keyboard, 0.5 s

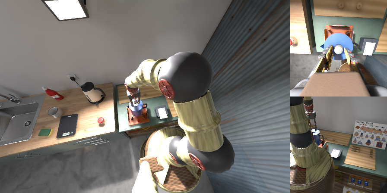R -81 749 371, 0 100 0, 95 0 30, 43. Base. Camera 1899, 0 87 50, 100 0 0

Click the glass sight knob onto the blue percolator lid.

> d6 r56 s29 z27
